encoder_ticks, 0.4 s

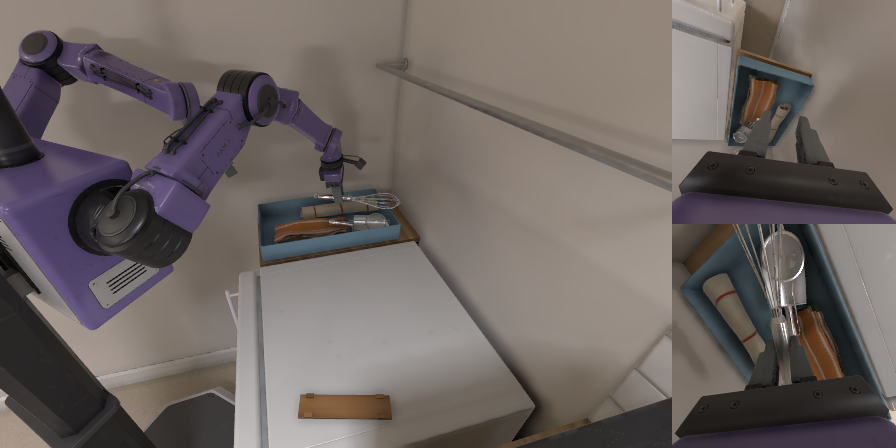R joints 124 3 0 69 8 -50 -96, 658 -277 139, 20 -5 -98, -92 -35 -17, 20. L joints 133 11 73 108 -52 -84 76, 432 -53 298, 42 -2 -91, 59 77 25, 36. Torso joints 814. Base. Camera -139 -676 644, 73 38 -57, 45 -89 -2
3455,2078,2047,2838,2138,1483,954,20,3556,2171,2877,3273,1453,1088,2918,36,814,0,0,2048

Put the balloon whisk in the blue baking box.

3350,2066,2103,2685,2139,1427,911,12,3556,2171,2877,3274,1453,1089,2918,36,814,0,0,2048
